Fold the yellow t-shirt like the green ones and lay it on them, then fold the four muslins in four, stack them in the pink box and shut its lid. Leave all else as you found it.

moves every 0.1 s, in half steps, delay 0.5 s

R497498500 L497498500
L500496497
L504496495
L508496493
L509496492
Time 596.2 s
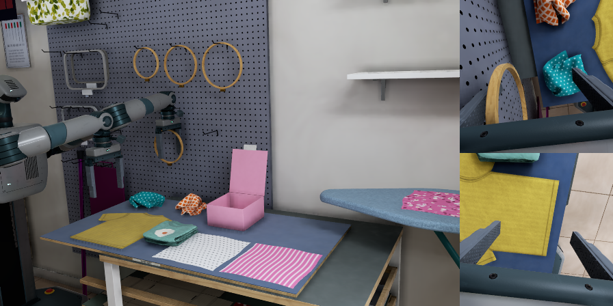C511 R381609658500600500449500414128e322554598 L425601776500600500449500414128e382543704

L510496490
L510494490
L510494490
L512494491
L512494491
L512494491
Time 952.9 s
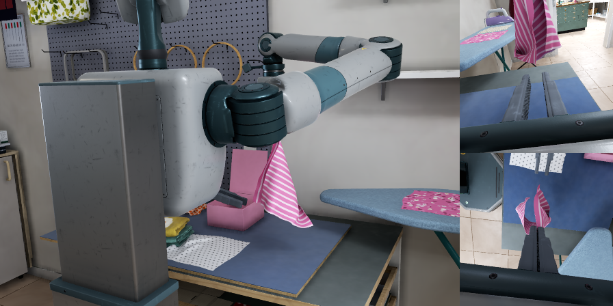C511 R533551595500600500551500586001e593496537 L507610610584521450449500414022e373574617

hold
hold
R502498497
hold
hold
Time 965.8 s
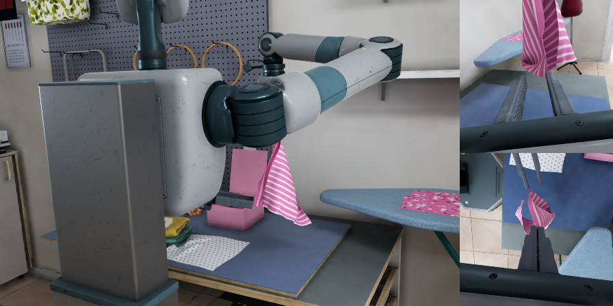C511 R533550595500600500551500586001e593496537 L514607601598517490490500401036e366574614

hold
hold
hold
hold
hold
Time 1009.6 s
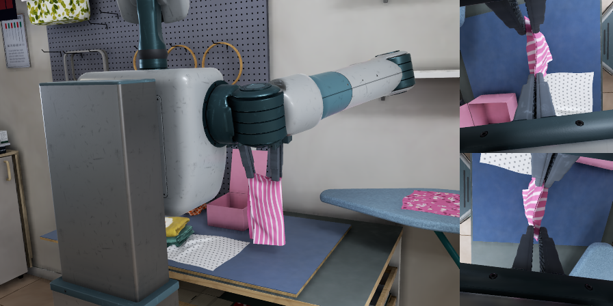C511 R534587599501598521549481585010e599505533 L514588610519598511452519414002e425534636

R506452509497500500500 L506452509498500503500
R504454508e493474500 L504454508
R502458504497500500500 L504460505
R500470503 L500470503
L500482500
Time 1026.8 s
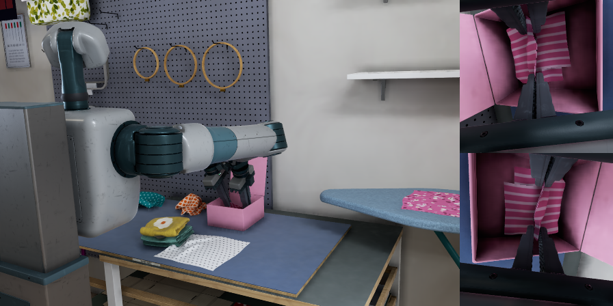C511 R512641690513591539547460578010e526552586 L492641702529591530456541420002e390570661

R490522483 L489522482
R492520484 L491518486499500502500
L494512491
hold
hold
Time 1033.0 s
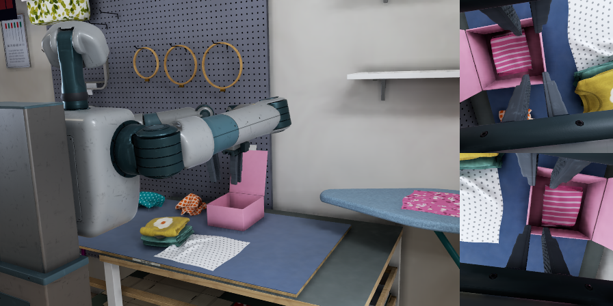C511 R501609672495599511550493586020e529534583 L481609683512599501451507413022e390551665

R491508461497500500500 L483508470499496504500
R489512454497500500508 L479510465498494506500
R486514448e522498477 L475512459498494506500
R487518443494502501509 L475514457498494506506
R486518438 L473516453500494507500
R486520435494500501510 L471518451500492507503
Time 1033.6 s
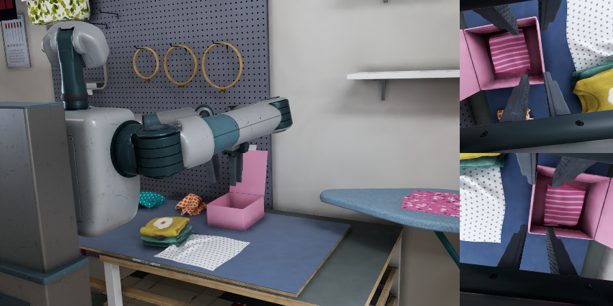C511 R501610670495599510550493586034e530533583 L481610682511599501451507413026e390551665

R487524431494500501500 L468522449498492509500e489512502
R486526428494500501511 L466524448498492509504e492514501
R486530428494502501500 L468526446498492509500e492512501
R487532426494502501509 L466528445498492509504
R487534423494500498500 L466530445498492506500
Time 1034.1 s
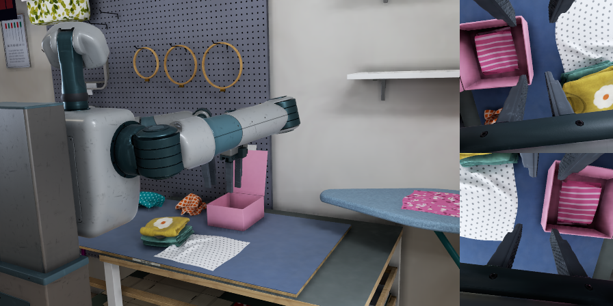C511 R499613660495600508551496586061e535533578 L476612674507600501455504411035e387553666

R488534419494500498509 L464532444499490504504
R489536417495500496500 L463534443499490502500
R490540416497500498510e525514466 L461536442499490502504
R491542414497500498500 L462540440499492502500
R492544417498500496509 L464542441499492502504
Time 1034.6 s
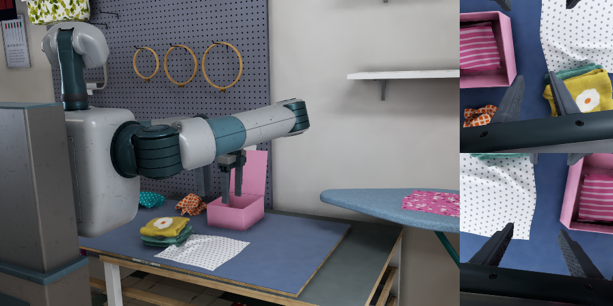C511 R496619647495600505551498586081e540534571 L470618664501600501460501408043e385555666

R491546421496500495500 L466544445500492500500
R491548428496500495508 L470544450498490499503
R492548440 L474544458498490499500
R492550450497500498503 L478546466
R494552461497500498500 L482548477500494500500
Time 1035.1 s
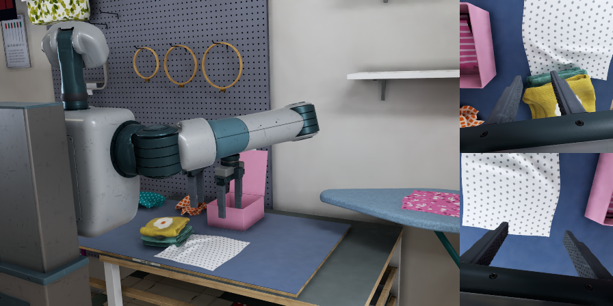C511 R495626633497600503551499586100e546537564 L464624654500600501465500406051e380560667

R493552470 L486548485
R494554478e496532505 L490548490
R493556482e496532505 L490548493500498500500
R495556486e496530505 L492548494
R496554489 L492546497
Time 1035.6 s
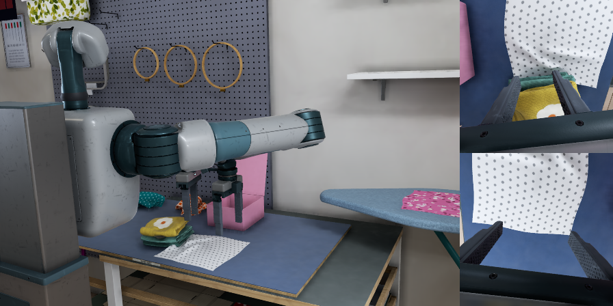C511 R494636619500600501551499586120e549541559 L459634645500600500471500404058e377567666

R498550493 L494544498
R496544495 L493538500
R498532496 L496526499
hold
hold
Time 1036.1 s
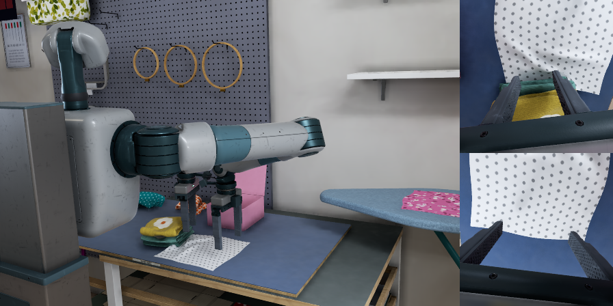C511 R493647615500600500551500586120e549547560 L457643643500600500473500404058e375573665

hold
hold
hold
hold
hold
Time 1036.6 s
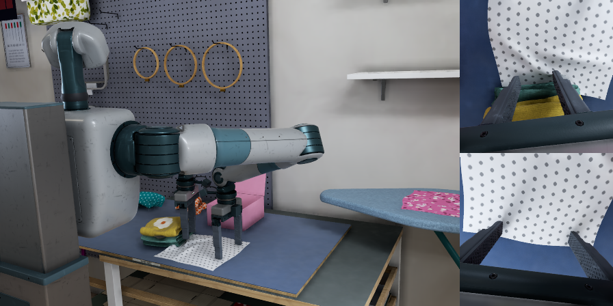C511 R493654614500600500551500586120e548552560 L456650643500600500473500404058e374577664

R499498502
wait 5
R498500499
hold
R498502499
hold
R498502499
hold
R498502499
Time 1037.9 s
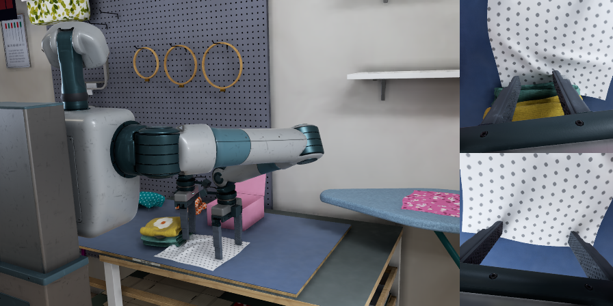C511 R493654615500600500551500586120e548552560 L456650643500600500473500404058e374577664

hold
hold
hold
hold
hold
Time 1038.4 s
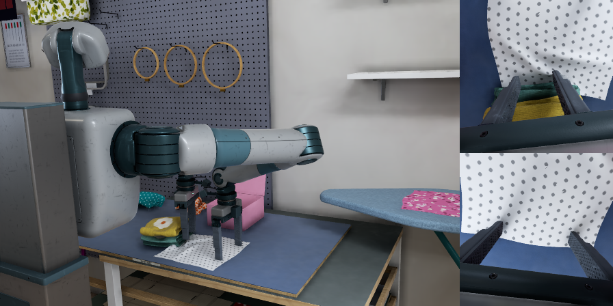C511 R493655614500600500551500586120e548553560 L456650643500600500473500404058e374577664

R498500499
hold
R498502499
hold
R500502497
hold
R500502497
hold
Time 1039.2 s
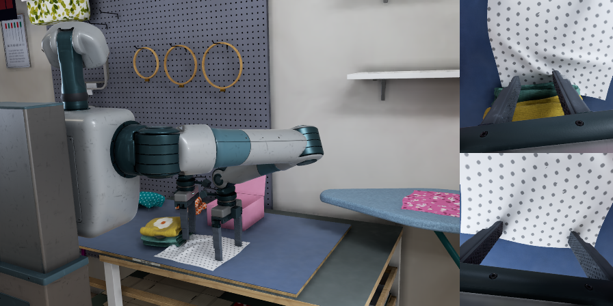C511 R493655614500600500551500586120e548553560 L456650643500600500473500404058e374577664

R502502497
R506500495
R510500493
R514500491
R517502487
R519500487
R521500485
R522500484
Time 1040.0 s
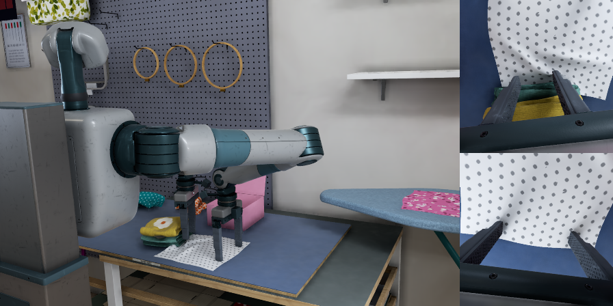C511 R493656614500600500551500586120e548553560 L456650643500600500473500404058e374577664

R522500484
R523500482
R522500484
R522500484
R523500485
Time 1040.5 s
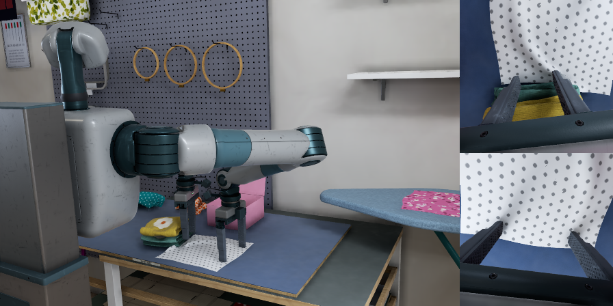C511 R496656612500600500551500586120e550553557 L456650643500600500473500404058e374577664

R523500485
R523500485
R522500484
R522500484
R521500485
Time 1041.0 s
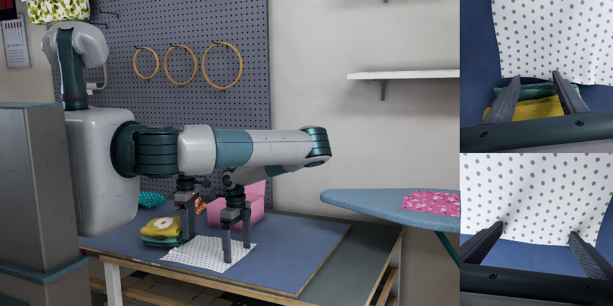C511 R500656610500600500551500586120e552553553 L456650643500600500473500404058e374577664

R518500489
R516500489
R513500489
hold
hold
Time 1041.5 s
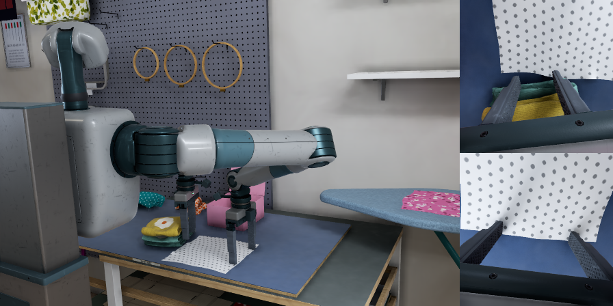C511 R505656607500600500551500586120e554552548 L456650643500600500473500404058e374577664

R502500497
hold
hold
hold
R500484497 L503484500
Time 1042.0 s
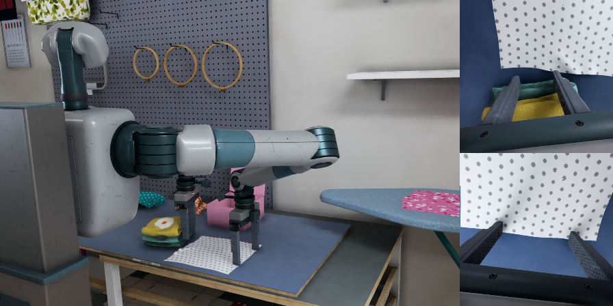C511 R507656606500600500551500586120e555552546 L456650643500600500473500404058e374577664

R498468499501500498496 L507470498
R500454500501504498500 L511458496500498500500
R499448502500510500492 L512454491500494500500
R501448506500518500500 L513456485500488500500
R503450512500524500491 L514458478500482500496
R506452519500530500500 L511462468500476500500
R509452529500532500491 L510462460500472500500e524486498
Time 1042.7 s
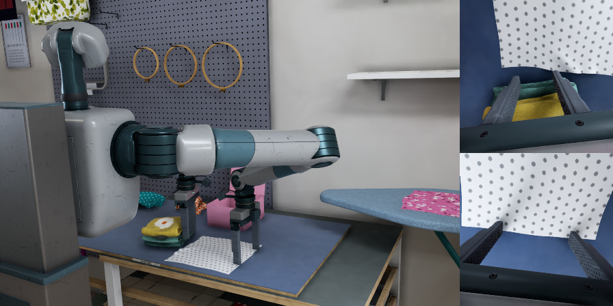C511 R508654605500600500551500586117e556551545 L457648643500600500473500404058e374576664

R510454534500534500500 L506464452500468500500
R510460540500536500490 L504468448500466500495
R509466542500538500500e490484527 L506476445498466499500
R509474542500540500495e489488529 L506482445498466499500
R503484540500542500500e488494533 L505490446500464500500
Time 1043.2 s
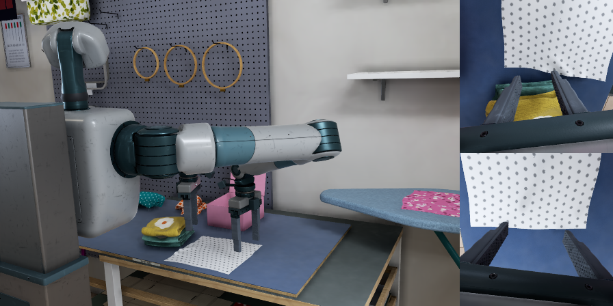C511 R508645607500600500561499580100e556547544 L459640640500600500481500402054e378573664

R500492537500542500495e486500532 L505494446500462500497
R496496536500542500500 L505498446500462500500
R493498537501544498495 L505500446500462500500
R487498538501544498500 L503502445500462500500
R484500538500544500495 L503502445500462500497
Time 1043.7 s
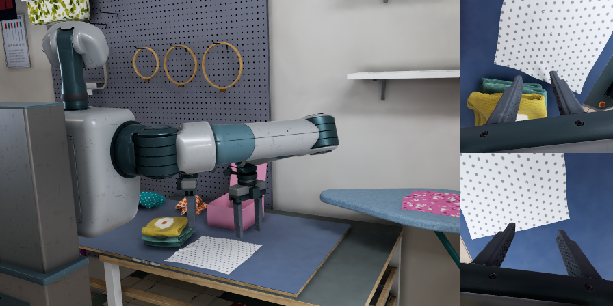C511 R511638614500600500578500563076e555543547 L461635631500600500503500400049e383572663

R480500540500544500500 L502504447500460500500
R479500539500544500496 L504504448498460499500
R474500538500544500500 L505506449498462499500e528506486
R473500537500544500495 L504506451498462499497e529490491
R471500536500542500500 L504506454500464500500e529488491
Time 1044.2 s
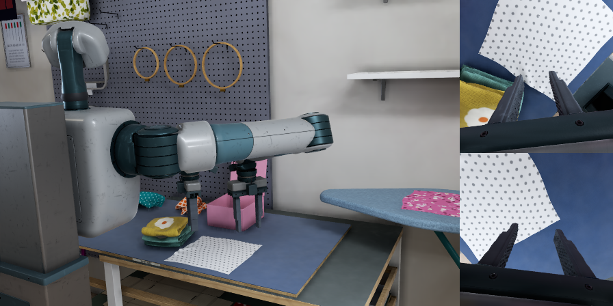C511 R510637622500600500593500538066e552543553 L462634621500600500528500404046e388575660

R472502534501542498497 L503506455500464500500
R472504531501540498500 L505510459500464500500
R471506529501538498497e473504540 L506514462500466500500
R471512529500538500500 L506520465500466500500
R471518526500536500500 L505526466500468500500
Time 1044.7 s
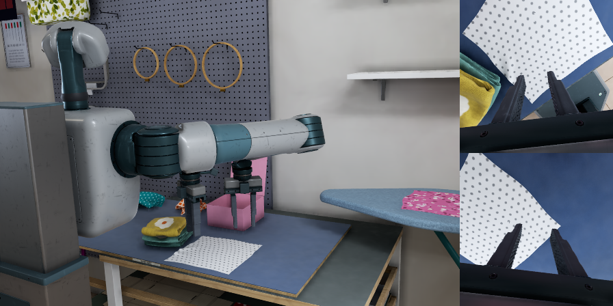C511 R506638629500600499600500509052e548545560 L464636611500600500552500414040e394578657

R471526526500534500500 L507532468500470500500
R472532521500532500496 L505536469498472499500
R472536521500530500500 L505538474498472499500
R473538520500528500500 L505536476500474500500
R474536518501526498500 L505534479500478500500
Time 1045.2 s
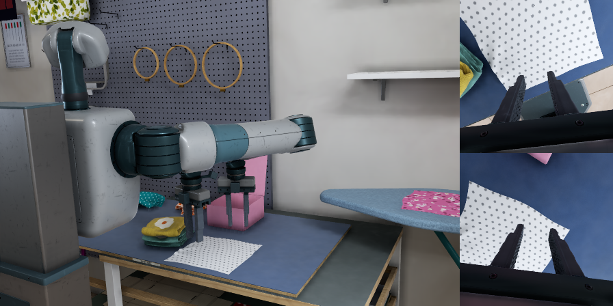C511 R501639636500600499598499482046e544546567 L465638603500600500570500429040e399580654

R477530515503522500500 L506530482501480498500
R484520508503516500500 L502522487
R489510504500508500497
R494502501500504500497
hold
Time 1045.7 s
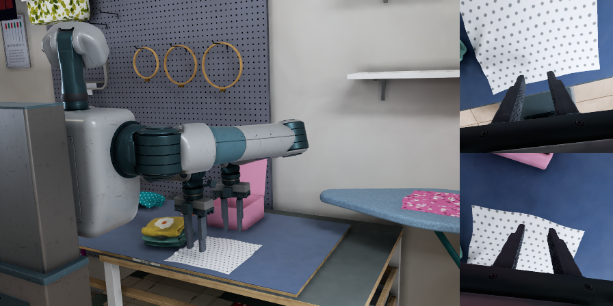C511 R496645640500600499592499461042e539550573 L466645598500600500583500444040e401587650

hold
hold
hold
hold
R498510499 L498510499
